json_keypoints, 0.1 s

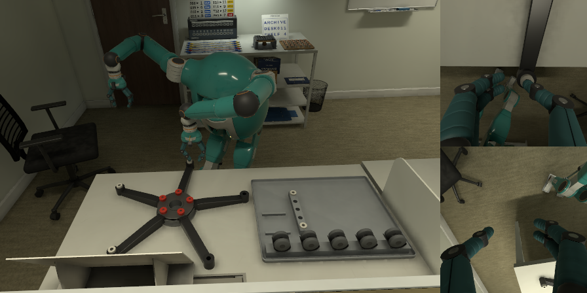R 284 -472 192, 0 0 -100, -35 94 0, 67, tips 0 -43 145, 12 41 147, -12 42 147. L 374 24 61, 2 6 -100, 45 -89 -4, 30, tips 0 24 145, 12 -23 146, -12 -23 146. Base. Camera 1273 675 872, -72 -41 -56, -48 88 -3
{"right": {"points": [283.6, -471.7, 311.6, 299.3, -512.6, 191.7, 268.9, -431.0, 191.5], "thumb": [0.0, -42.7, 145.4], "index": [11.5, 41.4, 146.9], "middle": [-11.5, 41.5, 146.6]}, "left": {"points": [371.5, 17.4, 181.1, 384.8, 2.2, 60.2, 362.7, 46.5, 62.4], "thumb": [0.0, 23.9, 145.1], "index": [11.5, -22.9, 146.5], "middle": [-11.5, -22.7, 146.3]}, "base": [0.0, 0.0, 0.000]}

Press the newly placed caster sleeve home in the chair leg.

{"right": {"points": [283.2, -471.5, 312.6, 299.2, -512.5, 192.7, 268.8, -430.9, 192.4], "thumb": [0.0, -43.1, 145.4], "index": [11.5, 41.7, 146.9], "middle": [-11.5, 42.0, 146.5]}, "left": {"points": [372.2, 15.5, 203.0, 385.3, 0.2, 81.9, 362.1, 46.7, 84.7], "thumb": [0.0, 26.0, 146.5], "index": [11.5, -22.7, 146.4], "middle": [-11.5, -23.3, 146.5]}, "base": [0.2, -0.1, 0.000]}
